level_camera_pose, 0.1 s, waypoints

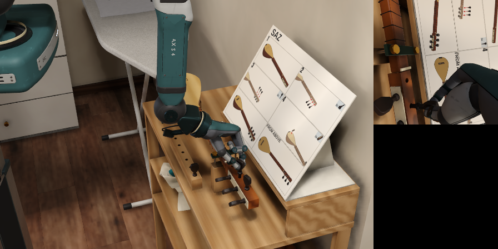R 105 813 1036, 41 83 -39, 77 -8 64, 0, tips 15 39 124, 16 58 125, 7 45 63. Base. Camera 1770, -2 56 83, 100 3 0
R526703509541583461577492564000t500500500i500500500m500500500 B500500500

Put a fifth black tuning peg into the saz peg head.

R526704509541583462577492564002t501497500i500503500
